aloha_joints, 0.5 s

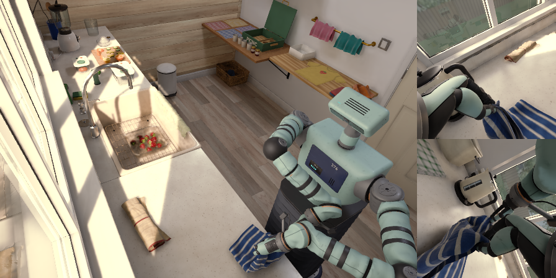R joints 114 3 -92 99 109 -127 155, 361 112 1087, 23 -33 -92, 97 8 21, 1, tips 13 29 105, 17 42 105, 4 43 106. L joints 79 63 -74 115 79 -62 101, 488 100 1088, -7 -37 -92, -100 6 5, 0, tips 12 -29 105, 17 -39 104, 4 -39 104. Torso joints 337. Base. Camera 938 397 2063, -41 -62 -67, -86 51 6
[1.381, 1.103, -1.300, 2.010, 1.378, -1.086, 1.756, 0.00, 0.012, -0.029, 0.105, 0.017, -0.039, 0.104, 0.004, -0.039, 0.104, 1.995, 0.050, -1.600, 1.732, 1.910, -2.213, 2.709, 0.01, 0.013, 0.029, 0.105, 0.017, 0.042, 0.105, 0.004, 0.043, 0.106, 0.337, 0.000, 0.000, 0.000]

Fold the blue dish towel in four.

[1.417, 1.112, -1.300, 2.006, 1.423, -1.096, 1.746, 0.00, 0.015, -0.051, 0.096, 0.016, -0.026, 0.099, 0.004, -0.035, 0.101, 2.020, 0.069, -1.582, 1.737, 1.932, -2.215, 2.694, 0.00, 0.015, 0.054, 0.096, 0.016, 0.027, 0.098, 0.004, 0.035, 0.101, 0.336, 0.000, 0.000, 0.000]
